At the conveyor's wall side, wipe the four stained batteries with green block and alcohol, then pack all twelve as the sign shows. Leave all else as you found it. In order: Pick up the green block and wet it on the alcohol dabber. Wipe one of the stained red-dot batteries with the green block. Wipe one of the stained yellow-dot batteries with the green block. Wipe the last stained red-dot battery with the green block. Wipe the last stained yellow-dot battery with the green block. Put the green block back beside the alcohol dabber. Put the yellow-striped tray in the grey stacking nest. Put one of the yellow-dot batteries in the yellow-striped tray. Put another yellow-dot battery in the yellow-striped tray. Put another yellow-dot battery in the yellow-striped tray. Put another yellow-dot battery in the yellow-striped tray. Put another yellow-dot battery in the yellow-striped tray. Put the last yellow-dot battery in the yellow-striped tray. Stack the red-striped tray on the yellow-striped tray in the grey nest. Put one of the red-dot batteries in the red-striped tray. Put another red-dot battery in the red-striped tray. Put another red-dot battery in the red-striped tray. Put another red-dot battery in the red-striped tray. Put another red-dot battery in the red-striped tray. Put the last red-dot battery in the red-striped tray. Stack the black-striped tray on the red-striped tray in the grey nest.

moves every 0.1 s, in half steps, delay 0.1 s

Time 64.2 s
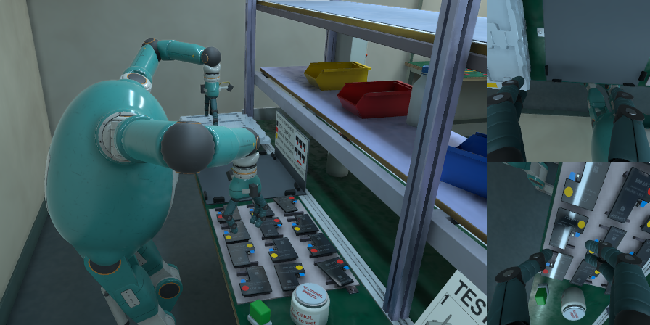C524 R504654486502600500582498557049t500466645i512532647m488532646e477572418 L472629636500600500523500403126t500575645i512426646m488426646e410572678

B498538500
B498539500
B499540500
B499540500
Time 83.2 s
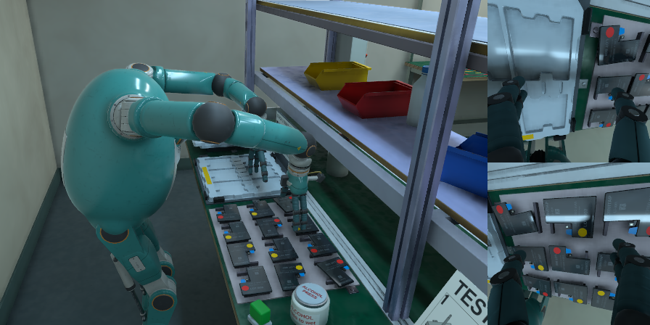C524 R539663519494597522525522406126t500424645i512574647m488573647e486577464 L517662579506597478525477406126t500575645i512426647m488426647e481602660

B502488500
B501492500
B501496500
hold
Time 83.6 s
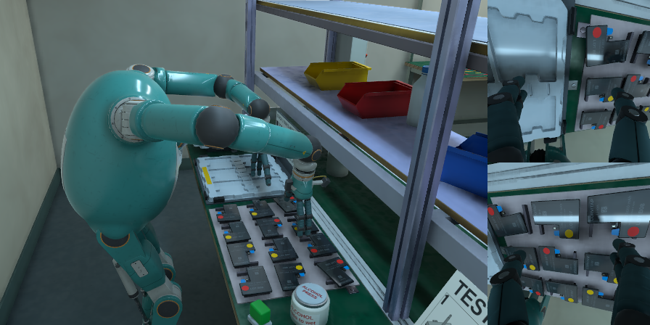C524 R541663513494597522525523406126t500424645i512574647m488573647e488577459 L519662573506597478525477406126t500575645i512426647m488426647e483602654

hold
hold
R494500507496500500500t500509500i500491500m500492499 L498484507
R488500513489500498500t500513500i500488500m500489499 L496464517
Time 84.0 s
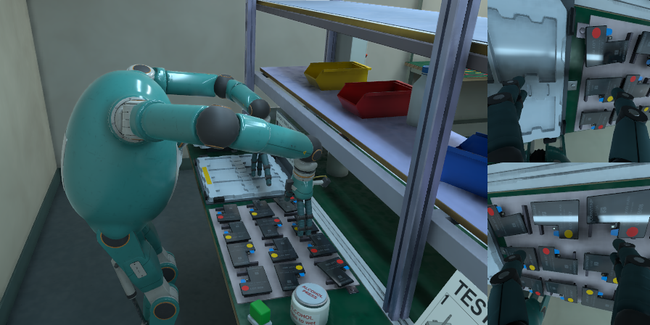C524 R541663513494597522525522406126t500424645i512574647m488573647e488577459 L519662573506597478525477406126t500575645i512426647m488426647e484602654

R480500525481500495500t500512500i500488500m500489500 L491438531
R474500533476498492500t500509500i500489500m500489500 L484424547
R469502537476484492500t500507500i500489500m500488500 L469428570503500501500
R466504539481464495500t500506500i500496500 L455442590507500502500
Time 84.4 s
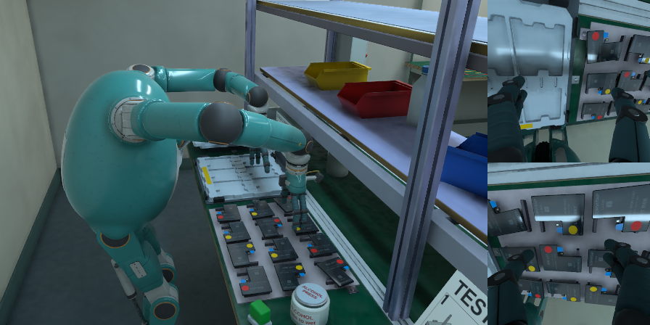C524 R537663517498600509527509404105t500438646i512560647m488561647e490575461 L517650580506597478525477406126t500575645i512426647m488426647e482596661

R464506541490438495500t500506500i500496500m500496500 L444460605508502503500
R463508542497418499500t500500501m500499500e515498518 L438472612508502503500
R461512543498410501500t500505501i500491500m500492500e515500518 L435480615510500505500
R461510543500408500500t500502500i500497500m500499500e516504520 L435480615510500505500
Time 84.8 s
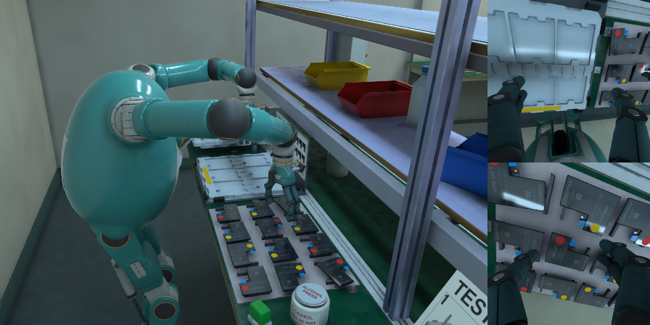C524 R530664526500600500564500423091t500444646i512554647m488552647e495575466 L506641601505598483524482405126t500575645i512426647m488426647e472589680

R463508542500406500500i500500499e515504518 L437478614510502503500
R462512540500408500500t500501499i500502500e517506521 L435482615508502505500
R466508539500414500500e517506523 L437478614508502505500
R469506536500424500500e515504522 L437478614510500503500
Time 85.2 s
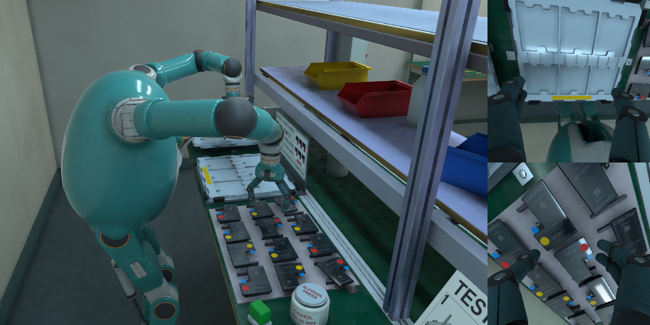C524 R521667535500600500598500482086t500447646i512551647m488550647e498576470 L492636626503599489524489404126t500575645i512426647m488426647e453584697

R476508526501442502500e513504518 L437482614510500505500
R485504516500462500500 L438476612510502503500
R492504507500482500500 L441482602508502503500
L449482590508500503500
